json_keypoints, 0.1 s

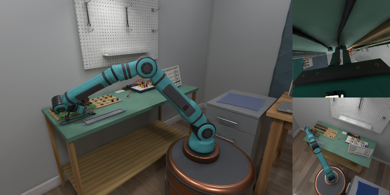R 634 544 767, 13 -83 -55, 99 16 0, 10. Base. Camera -418 1000 1252, 68 -65 -34, -70 -72 -2
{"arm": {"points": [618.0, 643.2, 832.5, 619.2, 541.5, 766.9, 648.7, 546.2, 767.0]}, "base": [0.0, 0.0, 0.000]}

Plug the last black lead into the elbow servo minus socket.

{"arm": {"points": [614.0, 624.1, 869.4, 614.9, 525.3, 799.9, 641.5, 529.6, 799.4]}, "base": [0.1, 0.0, 0.000]}
